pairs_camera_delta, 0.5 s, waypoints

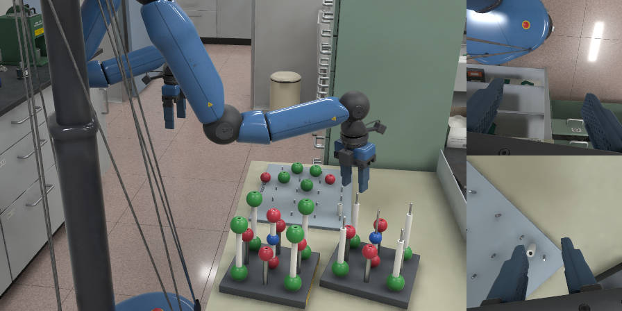R 318 73 1438, 12 86 49, 68 29 -67, 41. L -186 -116 1771, 0 91 40, 27 -39 88, 94. Base. Camera 761, 0 -91 -41

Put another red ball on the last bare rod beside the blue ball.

R: position x=-22 y=-38 z=+197 rotation rx=+0.4 ry=-0.1 rz=-0.1 | L: position x=+0 y=+0 z=+0
